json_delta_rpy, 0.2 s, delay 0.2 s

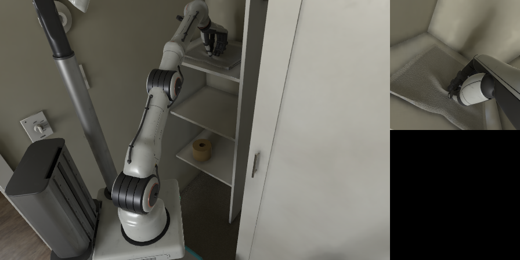R 431 766 1261, 4 12 -99, 70 70 12, 0, tips 21 58 177, 31 75 179, 5 74 178, -18 70 173, -39 72 155. Camera 206 -502 1798, 7 77 -64, 99 -13 -4

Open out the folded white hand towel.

{"arm": {"position": {"x": -19.0, "y": -19.9, "z": 3.0}}}
